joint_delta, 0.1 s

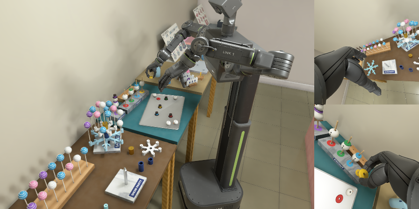R joints 32 84 -64 126 26 -62 90, 411 -378 191, 0 0 -100, 89 -46 0, 22, tips 13 23 104, 20 58 105, 5 58 105, -8 36 47, -18 35 43. L joints 18 114 2 117 103 -64 29, 427 376 532, 0 0 -100, -100 0 0, 81, tips 13 10 103, 18 -89 104, 3 -90 105, -11 -90 102, -24 -88 86. Torso joints 890. Base. Camera 638 1276 1058, -13 -82 -56, -99 16 0

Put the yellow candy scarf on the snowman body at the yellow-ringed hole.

R583462493387579437516485t501513497i499494499m500494498r500500500l500500500 L500499498501498501501500 T501 B500500500
